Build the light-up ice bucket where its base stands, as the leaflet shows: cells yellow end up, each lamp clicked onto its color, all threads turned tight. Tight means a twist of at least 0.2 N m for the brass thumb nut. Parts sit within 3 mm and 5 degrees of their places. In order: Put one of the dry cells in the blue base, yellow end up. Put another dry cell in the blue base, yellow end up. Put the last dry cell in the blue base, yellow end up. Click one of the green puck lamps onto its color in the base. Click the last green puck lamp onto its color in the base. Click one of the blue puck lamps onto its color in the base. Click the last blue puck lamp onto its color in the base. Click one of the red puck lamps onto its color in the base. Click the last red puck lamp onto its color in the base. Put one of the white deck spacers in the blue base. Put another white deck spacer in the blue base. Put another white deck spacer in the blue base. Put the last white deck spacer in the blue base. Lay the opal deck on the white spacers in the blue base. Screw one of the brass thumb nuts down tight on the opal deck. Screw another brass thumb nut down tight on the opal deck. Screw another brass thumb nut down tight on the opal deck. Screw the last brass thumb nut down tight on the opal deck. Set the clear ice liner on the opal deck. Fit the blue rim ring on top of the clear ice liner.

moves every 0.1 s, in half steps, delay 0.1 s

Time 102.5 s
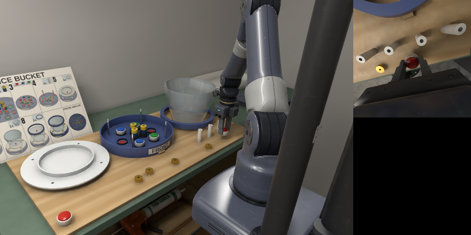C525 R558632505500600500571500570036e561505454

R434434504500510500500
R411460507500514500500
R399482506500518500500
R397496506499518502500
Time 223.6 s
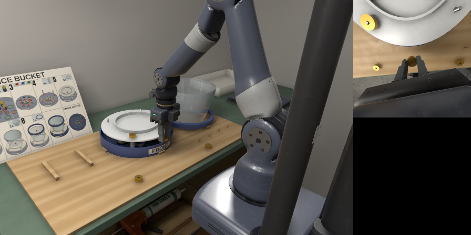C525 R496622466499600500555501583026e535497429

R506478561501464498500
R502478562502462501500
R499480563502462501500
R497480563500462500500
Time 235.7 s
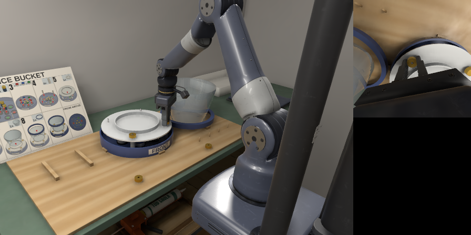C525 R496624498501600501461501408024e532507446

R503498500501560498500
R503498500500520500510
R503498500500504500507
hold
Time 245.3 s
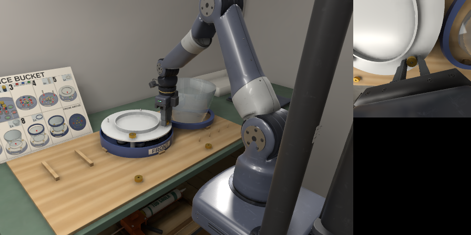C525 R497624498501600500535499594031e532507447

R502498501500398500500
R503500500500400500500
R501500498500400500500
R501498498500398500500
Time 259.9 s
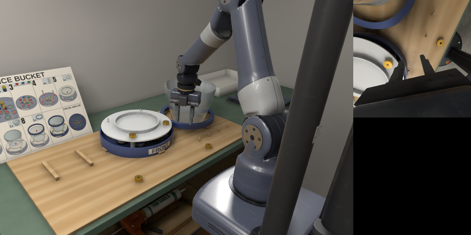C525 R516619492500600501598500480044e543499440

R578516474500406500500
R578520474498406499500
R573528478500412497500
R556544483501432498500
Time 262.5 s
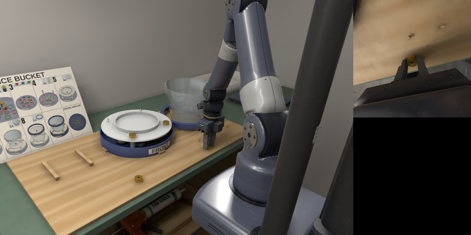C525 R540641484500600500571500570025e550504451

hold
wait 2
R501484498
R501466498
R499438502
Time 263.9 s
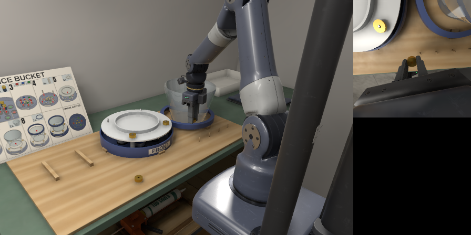C525 R521618496501600499553500585024e546499441

R414496552500470503500
R412496551500470503500
R415496551502472501500
R415494551502472501500
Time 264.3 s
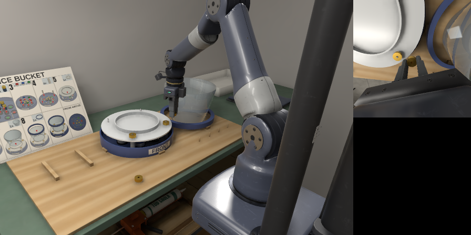C525 R501617507501600499533500594024e536507449

R414494552500470500500
R412496551500470500500
R415498551502472501500
R426500544502474501500
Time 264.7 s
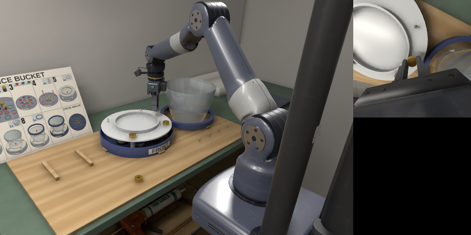C525 R482617519501600499511501599024e525519457

R438502538500478503500
R459508524500486503500
R481514511502494501500
hold
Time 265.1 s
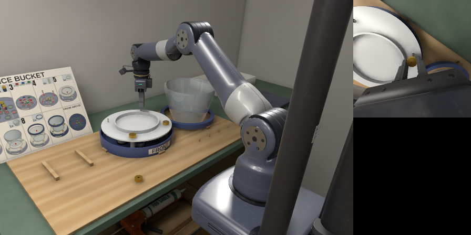C525 R468618527501600499495501600024e517532463

hold
R503498500
hold
hold
hold
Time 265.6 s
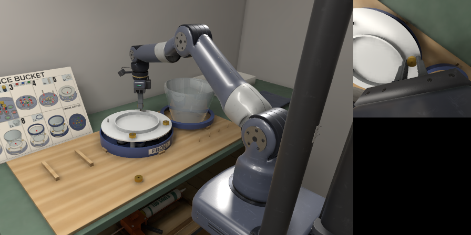C525 R467619528501600500494500600024e516533463

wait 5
R504496498
R506496499
R504500501
R503506500
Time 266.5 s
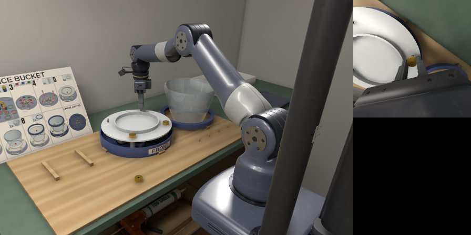C525 R468619528501600500494500600024e516533463

R501510498
R501510498
R501510498
R503510500
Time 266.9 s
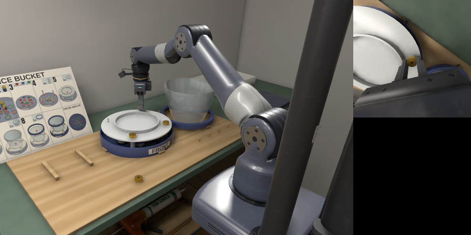C525 R468622528501600500494500600024e516534464

R503510500
R503508500
hold
hold
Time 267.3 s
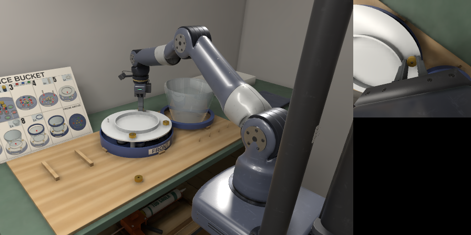C525 R468623528500600500494500600024e516535464

R504502498500544500500
R503502500500588500500
R503500500501602498500
R503500500501604498500
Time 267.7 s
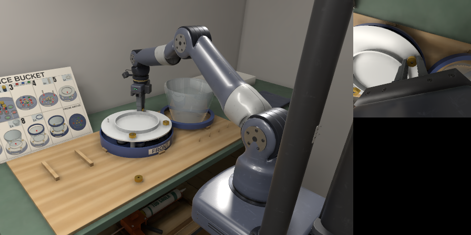C525 R468623528500600500535500594024e516535464

R503500500500604500500
R504500501501604498500
R504500501501604498500
R504500501501602498500
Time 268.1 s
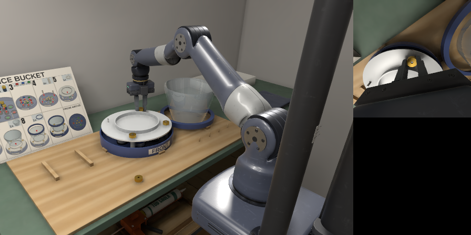C525 R467623528500600500591500541024e516535464

R504500501501604498500
R504500501501604498500
R504500501500604497500
R506500499500604497500
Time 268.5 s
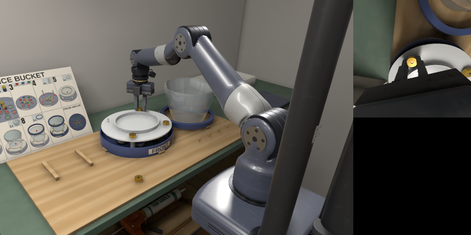C525 R467623528500600500593500464024e516534464

R507500501500604497500
R507500501500602497500
R507500501500604497500
R507500501500604497500
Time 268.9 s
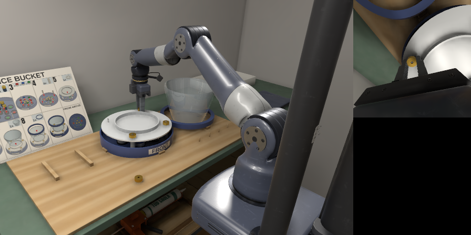C525 R467623528500600500541500409024e516535464

R507500501500604497500
R507500498498606499500
R507500498498604499500
R507500498498596499500
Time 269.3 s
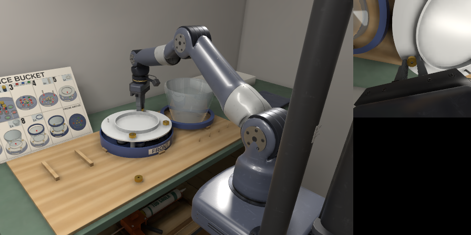C525 R467623528500600501454501411024e516534464

R507500498498558499500
R507500498498520499510
R507500498498504499507
hold
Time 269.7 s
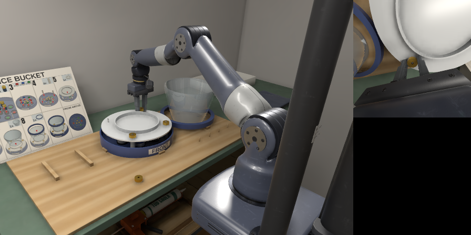C525 R468624528500600500433501426032e516534464

hold
R501498498500492500500
R501498498500456500500
R501498498500418500500
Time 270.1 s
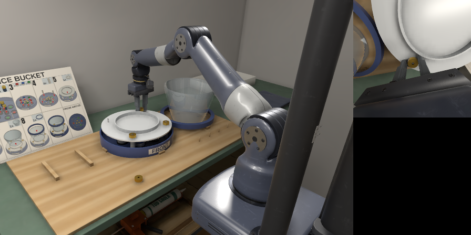C525 R468624528501600500438500421031e516535464

R501498498500402500500
R505500496500398500500
R504498498499396502500
R501498498499398502500
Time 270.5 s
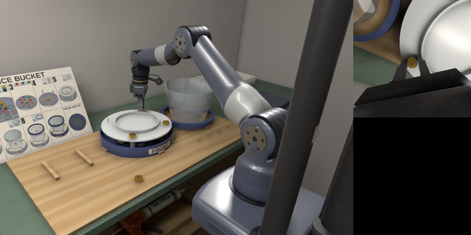C525 R468624528501600501507501400031e516534464

R501500498500396500500
R504498498500398500500
R503498500500398500500
R503498500500396500500
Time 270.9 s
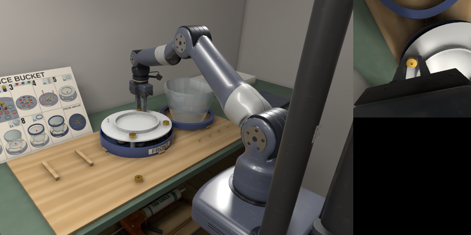C525 R468624528500600500576500435031e516534464

R501498498500398500500
R501498498500398500500
R501498498500398500500
R501498498500398500500
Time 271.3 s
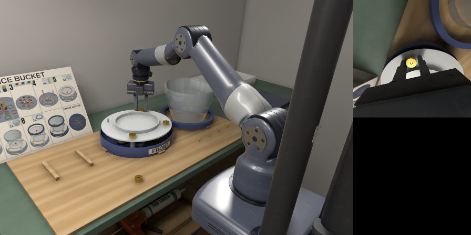C525 R468624528501600501599499516031e516534464

R501500498500398500500
R501500498500398500500
R501498498500398500500
R501498498500396500500
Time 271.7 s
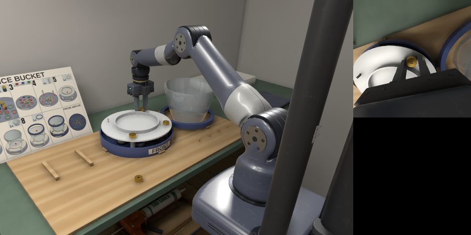C525 R468624528501600501558499581031e516534464

R503498500499398502500
R505500496498398499500
R505498496500398500500
R501498498500398500500
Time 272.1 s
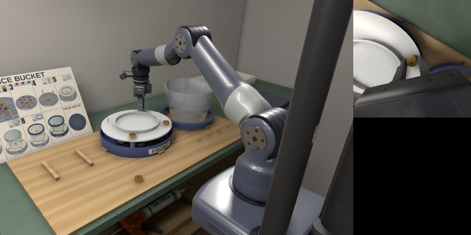C525 R468624528500600500494500600031e516534464

R504500498500396500500
R505500496500396500500
R503496500500398500500
R501498498500398500500
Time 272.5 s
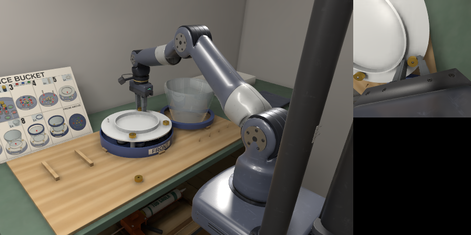C525 R468624528500600501425500566031e516534464

R501500498500396500500
R501498498500396500500
R501498498500396500500
R501498498499404502469
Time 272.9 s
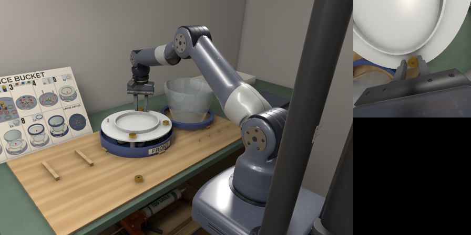C525 R468624528501600500400501494031e516534464

R503498500499436502500
R504498501500472500500
R504498501500490500500
hold
